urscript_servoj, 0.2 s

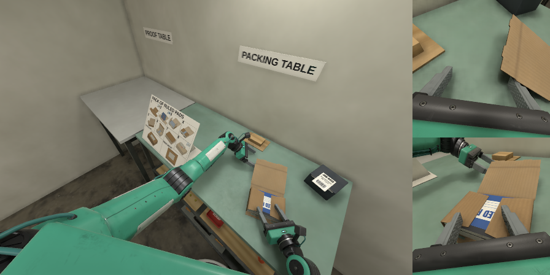R joints -34 5 -2 125 45 -22 137, 422 -191 943, 91 32 -27, 34 -94 0, 70. L joints 47 -9 -31 38 -109 65 -78, 706 -145 921, 1 -82 -58, -100 -2 2, 100. Torso joints 797. Base. Camera 133 16 1592, 71 15 -69, 21 -98 0
servoj([-0.5977, 0.0947, -0.0339, 2.1845, 0.7814, -0.3853, 2.3850]) # right
rq_move(93) # right
servoj([0.8250, -0.1543, -0.5347, 0.6607, -1.9098, 1.1351, -1.3664]) # left
rq_move(23) # left
set_torso([0.797])
set_base([0.000, 0.000, 0.0000])

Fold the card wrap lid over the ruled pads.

servoj([-0.5943, 0.0867, -0.0269, 2.1793, 0.7682, -0.4132, 2.3921]) # right
servoj([0.7705, -0.1310, -0.5266, 0.8036, -1.9534, 1.2004, -1.2547]) # left
set_torso([0.795])
set_base([0.000, 0.000, -0.0001])
